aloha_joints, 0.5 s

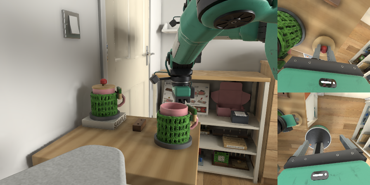R joints 92 51 -76 133 102 -101 84, 402 -190 1022, -1 -1 -100, 0 -100 1, 110. L joints 92 15 -110 106 87 -71 90, 481 -12 825, -1 0 -100, -1 -100 0, 23. Torso joints 588. Camera 588 691 1070, 5 -98 -21, -100 -5 -1
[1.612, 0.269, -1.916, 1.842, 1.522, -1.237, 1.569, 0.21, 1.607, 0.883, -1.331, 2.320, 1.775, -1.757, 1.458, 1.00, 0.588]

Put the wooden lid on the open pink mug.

[1.700, 0.303, -1.864, 1.880, 1.617, -1.291, 1.546, 0.11, 1.607, 0.883, -1.332, 2.321, 1.773, -1.756, 1.459, 1.00, 0.589]
